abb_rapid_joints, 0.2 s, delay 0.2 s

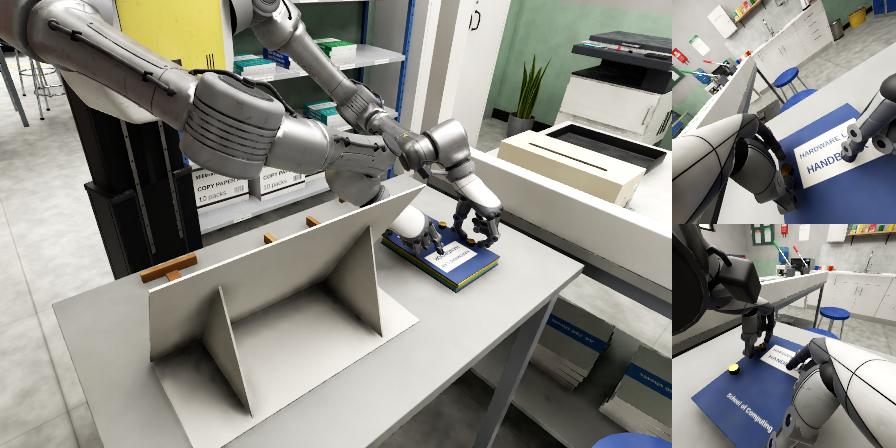R joints 78 12 -95 83 -152 49 -50, 566 207 37, -1 53 -85, 100 -3 -2, 75, tips 8 -12 132, 16 110 135, 7 47 81, -11 43 72. L joints 23 40 -34 100 24 -62 37, 667 286 32, 4 -1 -100, -99 13 -4, 13, tips 16 -30 122, 18 -71 124, 7 -47 80, -11 -44 71. Torso joints 827. Base. Camera 832 -529 565, -46 70 -55, 82 57 4
T_ROB_R: MoveAbsJ [77.7,12.2,-94.7,82.9,-152.3,49.4,-50.3], vmax, fine, tool0;
T_ROB_R: g_MoveTo 74.6;
T_ROB_R: Set_thumb [8.5,-12.4,131.8];
T_ROB_R: Set_index [16.5,109.6,134.7];
T_ROB_R: Set_middle [6.5,47.2,80.6];
T_ROB_R: Set_ring [-10.9,43.4,71.5];
T_ROB_L: MoveAbsJ [23.2,40.2,-34.2,100.0,24.0,-62.0,36.5], vmax, fine, tool0;
T_ROB_L: g_MoveTo 12.6;
T_ROB_L: Set_thumb [16.4,-30.3,122.0];
T_ROB_L: Set_index [18.1,-71.4,123.7];
T_ROB_L: Set_middle [6.6,-46.8,80.0];
T_ROB_L: Set_ring [-11.0,-43.7,71.3];
Set_torso [827.1];
Set_base [0.0,0.0,0.0];

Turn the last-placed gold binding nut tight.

T_ROB_R: MoveAbsJ [76.8,11.6,-95.2,81.7,-152.6,48.5,-50.5], vmax, fine, tool0;
T_ROB_R: g_MoveTo 60.0;
T_ROB_R: Set_thumb [9.4,-6.0,133.7];
T_ROB_R: Set_index [13.8,97.6,136.7];
T_ROB_R: Set_middle [6.3,46.9,81.1];
T_ROB_R: Set_ring [-10.3,43.1,71.3];
T_ROB_L: MoveAbsJ [23.5,40.3,-34.3,99.6,24.8,-61.4,35.7], vmax, fine, tool0;
T_ROB_L: g_MoveTo 4.2;
T_ROB_L: Set_thumb [17.5,-36.4,122.1];
T_ROB_L: Set_index [19.1,-64.8,123.8];
T_ROB_L: Set_middle [6.7,-47.0,79.3];
T_ROB_L: Set_ring [-10.9,-43.7,70.8];
Set_torso [826.2];
